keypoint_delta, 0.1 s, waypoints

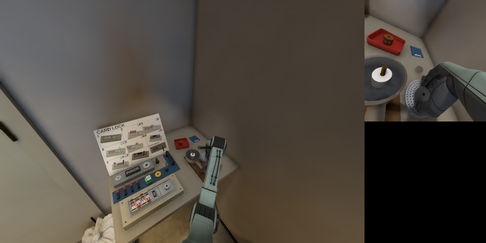R 193 687 614, 0 100 0, 14 0 99, 42, tips 20 24 149, 30 86 150, 8 86 150, -13 49 79. Base. Camera 1591, 0 54 84, 100 0 0

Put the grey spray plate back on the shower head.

R501492500501501518495501482t501515497i500494499m500494498r500500495 B501500500
